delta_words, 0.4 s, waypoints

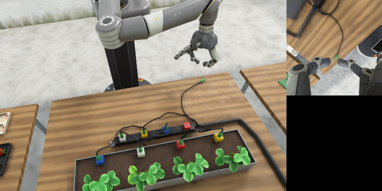R 253 618 689, 5 99 -12, -75 12 65, 18, tips 0 -22 158, 30 124 157, 0 20 160, -30 123 159. Base. Camera 1621, -4 78 63, 100 5 0

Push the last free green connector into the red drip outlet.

R right 48 down 106 away 53 tipaway 21 cw 13 tipright 9 close 1t500500500i500500500m500500500r500503497 B500500500
